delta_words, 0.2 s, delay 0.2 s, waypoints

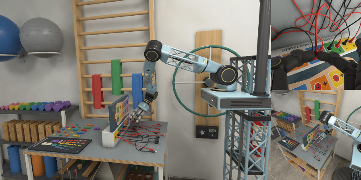R -18 477 1408, -56 78 -29, -11 -41 -91, 3, tips 0 -15 159, 30 98 175, 0 12 162, -30 95 176. Camera 1394, -1 15 99, 100 4 0

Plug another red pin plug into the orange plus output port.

R left 10 down 39 away 23 tipnear 1 close 3t500517488i500500500m500472479r500500500
